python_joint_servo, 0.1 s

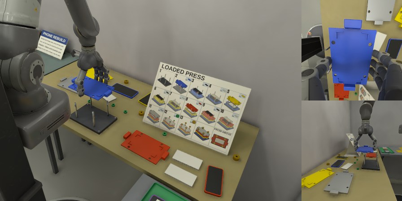R joints -15 25 -6 131 -1 27 1, 450 61 157, 1 0 -100, 100 -9 1, 113, tips 0 -71 176, 30 65 178, 0 65 178, -30 65 178. Torso joints 856. Base. Camera -333 -577 794, 75 31 -58, 43 -90 7
arm.servo_j([-0.259, 0.431, -0.112, 2.294, -0.011, 0.478, 0.022])
arm.gripper.move(0.113)
arm.move_thumb(0.000, -0.071, 0.176)
arm.move_index(0.030, 0.065, 0.178)
arm.move_middle(0.000, 0.065, 0.178)
arm.move_ring(-0.030, 0.065, 0.178)
torso.move(0.856)
base.move(0.000, 0.000, 0.000)

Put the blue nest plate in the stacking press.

arm.servo_j([-0.189, 0.423, -0.110, 2.336, 0.007, 0.438, -0.024])
arm.gripper.move(0.098)
arm.move_thumb(0.000, -0.037, 0.175)
arm.move_index(0.030, 0.046, 0.178)
arm.move_middle(0.000, 0.046, 0.178)
arm.move_ring(-0.030, 0.047, 0.178)
